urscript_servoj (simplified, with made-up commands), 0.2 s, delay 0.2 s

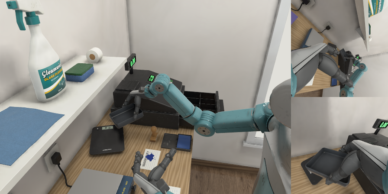R joints 62 19 -6 86 10 -92 56, 680 -324 182, 38 34 -86, 69 -72 2, 96, tips 16 -13 122, 21 98 127, 5 97 126. L joints 46 35 -23 124 -105 51 -71, 476 47 293, -8 -98 17, -89 14 43, 96, tips 15 12 123, 21 -106 124, 4 -106 125. Torso joints 293. Camera 374 503 747, 23 -84 -49, -97 -24 -4
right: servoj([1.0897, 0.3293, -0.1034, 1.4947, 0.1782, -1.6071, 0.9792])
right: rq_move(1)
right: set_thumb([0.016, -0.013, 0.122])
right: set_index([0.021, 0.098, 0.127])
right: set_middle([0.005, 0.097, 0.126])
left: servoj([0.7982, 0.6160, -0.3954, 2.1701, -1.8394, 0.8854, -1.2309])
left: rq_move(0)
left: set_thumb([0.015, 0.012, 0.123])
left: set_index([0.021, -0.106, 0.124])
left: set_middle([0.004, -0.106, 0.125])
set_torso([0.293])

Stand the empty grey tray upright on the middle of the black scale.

right: servoj([1.1227, 0.2084, -0.2208, 1.2305, -0.0759, -1.4062, 1.3580])
right: rq_move(41)
right: set_thumb([0.014, 0.003, 0.125])
right: set_index([0.020, 0.080, 0.129])
right: set_middle([0.006, 0.083, 0.125])
left: servoj([0.7966, 0.6156, -0.3961, 2.1694, -1.8393, 0.8843, -1.2328])
